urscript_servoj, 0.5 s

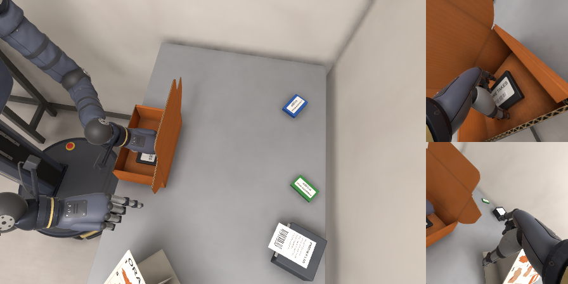R joints 53 62 -50 129 44 -64 46, 528 -196 1031, 29 10 -95, 90 29 31, 72, tips 15 -13 123, 15 106 124, 6 44 74, -10 40 66, -21 39 60. L joints 22 1 -44 100 -21 -98 31, 508 54 818, 0 34 -94, -100 0 0, 59, tips 15 4 125, 15 -98 126, 6 -43 72, -10 -40 62, -21 -39 56. Torso joints 698. Base. Camera 762 -294 1732, -5 41 -91, 98 18 2
servoj([0.9285, 1.0795, -0.8763, 2.2469, 0.7592, -1.1142, 0.7988]) # right
rq_move(63) # right
set_thumb([0.015, -0.013, 0.123]) # right
set_index([0.015, 0.106, 0.124]) # right
set_middle([0.006, 0.044, 0.074]) # right
set_ring([-0.010, 0.040, 0.066]) # right
set_little([-0.021, 0.039, 0.060]) # right
servoj([0.3910, 0.0255, -0.7720, 1.7398, -0.3743, -1.7063, 0.5410]) # left
rq_move(97) # left
set_thumb([0.015, 0.004, 0.125]) # left
set_index([0.015, -0.098, 0.126]) # left
set_middle([0.006, -0.043, 0.072]) # left
set_ring([-0.010, -0.040, 0.062]) # left
set_little([-0.021, -0.039, 0.056]) # left
set_torso([0.698])
set_base([0.000, 0.000, 0.0000])

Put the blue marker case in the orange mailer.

set_thumb([0.015, -0.012, 0.123]) # right
set_ring([-0.010, 0.041, 0.067]) # right
servoj([0.4462, 0.0105, -0.7600, 1.8068, -0.3544, -1.8136, 0.4913]) # left
rq_move(95) # left
set_thumb([0.015, 0.004, 0.124]) # left
set_middle([0.006, -0.043, 0.074]) # left
set_ring([-0.010, -0.040, 0.066]) # left
set_little([-0.021, -0.039, 0.059]) # left
